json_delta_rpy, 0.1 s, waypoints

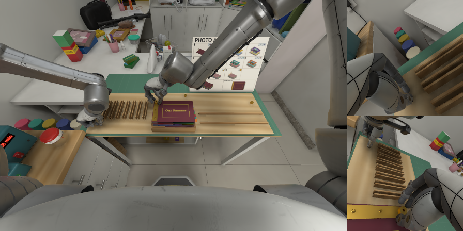R 508 87 114, 1 -1 -100, 49 87 -1, 20, tips 16 33 134, 26 68 135, 6 70 136, -11 46 63. L 431 385 24, 0 0 -100, 0 -100 0, 0, tips 17 -42 133, 18 -61 134, 7 -47 79, -11 -44 69. Base. Head 0 55. Camera 126 0 537, 57 0 -82, 0 -100 0

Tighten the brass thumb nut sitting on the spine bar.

{"right": {"position": {"x": 1.4, "y": 0.0, "z": -0.1}, "rotation": {"roll": 0.8, "pitch": 0.5, "yaw": 44.3}, "thumb": {"thumb_x": -0.4, "thumb_y": -0.2, "thumb_z": 0.0}, "index": {"index_x": 0.0, "index_y": 0.1, "index_z": 0.0}, "middle": {"middle_x": 0.0, "middle_y": -0.6, "middle_z": 0.0}, "ring": {"ring_x": 0.0, "ring_y": -2.2, "ring_z": 7.8}}, "left": {"position": {"x": -0.4, "y": 0.9, "z": -6.0}, "rotation": {"roll": 0.1, "pitch": 0.1, "yaw": -0.1}, "grip": 0.04, "thumb": {"thumb_x": -0.6, "thumb_y": 4.4, "thumb_z": 1.4}, "index": {"index_x": -0.8, "index_y": -4.4, "index_z": 1.4}, "middle": {"middle_x": 0.0, "middle_y": 0.1, "middle_z": 0.0}, "ring": {"ring_x": 0.0, "ring_y": -0.2, "ring_z": -1.3}}, "head": {"pan": -0.3, "tilt": -0.6}}
